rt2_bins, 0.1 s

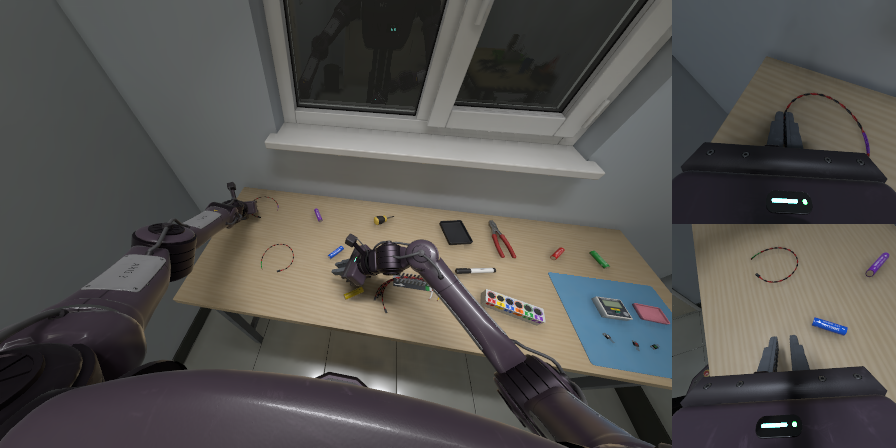R 468 63 73, 17 65 -74, 97 -25 0, 16. L 734 493 15, 74 22 -64, 29 -96 0, 2. Camera 131 14 710, 63 10 -77, 16 -99 0

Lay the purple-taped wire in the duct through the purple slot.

0 128 128 128 128 128 128 218 128 128 128 128 128 128 249
